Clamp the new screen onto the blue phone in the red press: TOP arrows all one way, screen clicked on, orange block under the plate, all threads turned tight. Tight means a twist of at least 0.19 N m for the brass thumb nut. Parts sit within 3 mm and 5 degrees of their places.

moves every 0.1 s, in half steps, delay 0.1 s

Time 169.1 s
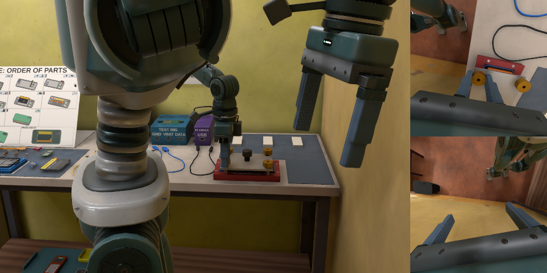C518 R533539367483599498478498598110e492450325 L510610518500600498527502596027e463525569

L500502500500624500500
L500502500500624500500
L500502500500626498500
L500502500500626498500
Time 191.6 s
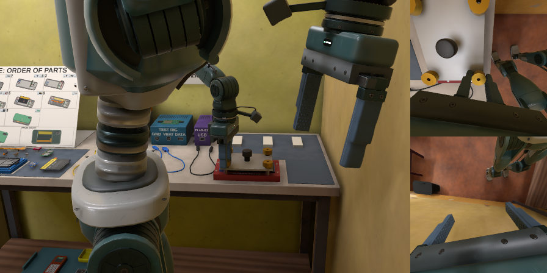C518 R533539367483599498478498598110e492450325 L510611518500600498464498407027e467521570

L500500500500450500510e502496501
L500500500500400500506
L500500500500376500500
L500500500500378500500
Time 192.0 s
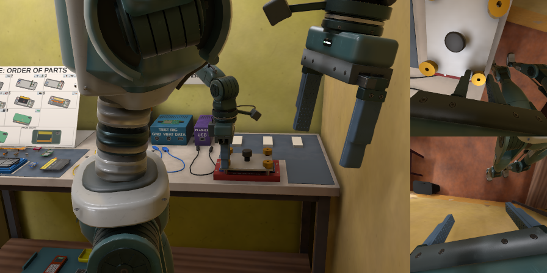C518 R533539367483599498478498598110e492450325 L510611518500600498497498400033e467521570

L500500500500376500500
L500500500500376500500
L500500500500378500500
L498500500500378500500
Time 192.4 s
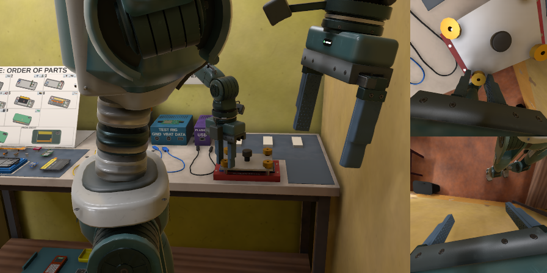C518 R533539367483599498478498598110e492450325 L510611518500600498576499436033e466522570

L498502500500376500500
L500500500500376500500
L502500500500376500500
L500500500500376500500
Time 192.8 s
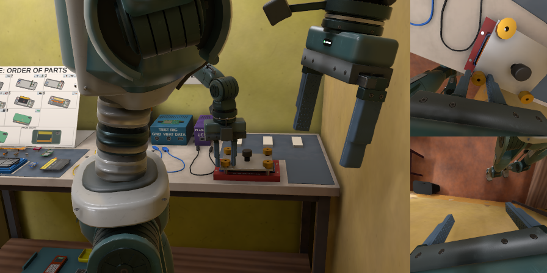C518 R533539367483599498478498598110e492450325 L510611518500600499598500519033e464524569

L498500500500378500500e498500500
L500500500500376500500
L502500500500376500500
L500500500498378500500
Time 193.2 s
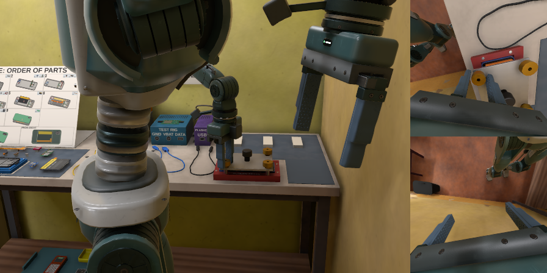C518 R533539367483599498478498598110e492450325 L510611518500600499547501588033e464525569

L500500500500376500500
L500500500500376500500
L500500498500376500500
L500500500500378500500
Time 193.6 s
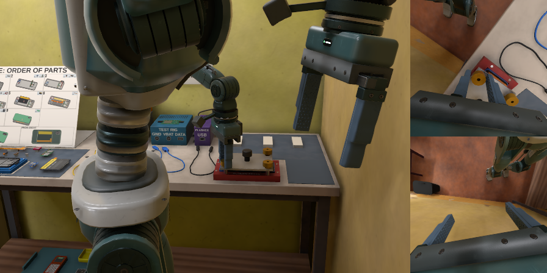C518 R533539367483599498478498598110e492450325 L510611518500600499460501592033e462526568

L500500500500376500500
L500500500500392500488
L500500500500474500500
L500502500500564500500e507490504
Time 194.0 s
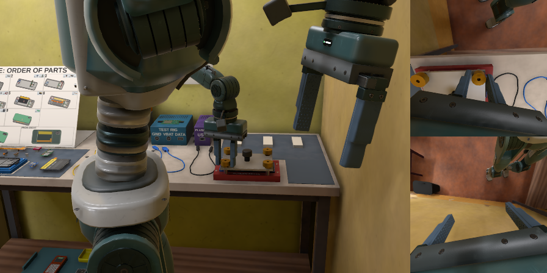C518 R533539367483599498478498598110e492450325 L510611518499600498405500531028e460528568

L500502500500614498500
L500502500500624498494
L500502500500624500500
L500502500500624500500
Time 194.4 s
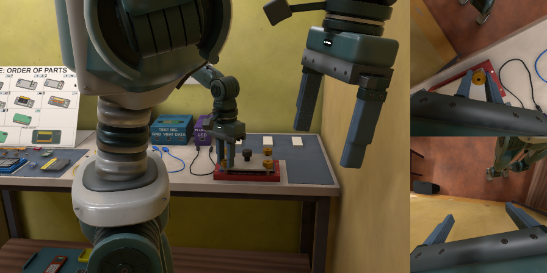C518 R533540367483599498478498598110e492450325 L510611518499600499442501582027e462526568

L500502500500624500500
L500502500500624500500
L500502500500624500500
L500502500500622500500
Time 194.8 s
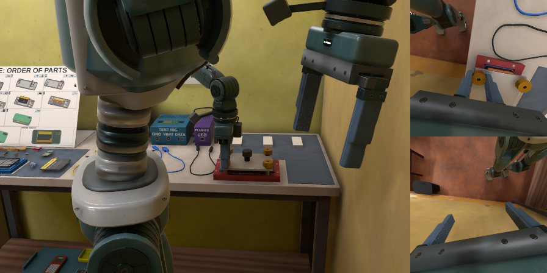C518 R533539367483599498478498598110e492450325 L510611518500600499528501596027e463525569

L500502500500624500500
L500502500500624500500
L500502500500628500500
L500502500500630500500e511490503
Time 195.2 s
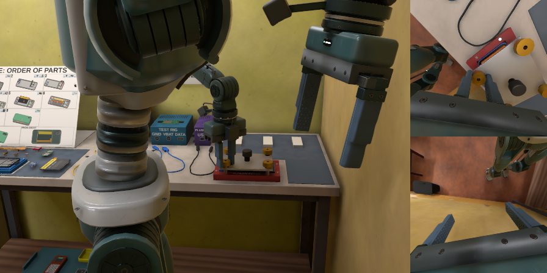C518 R533539367483599498478498598110e492450325 L510611518500600499591500541027e464524569

L500502502500630500500
L500500500500630500500
L500500500500626500500
L500500500500630500500
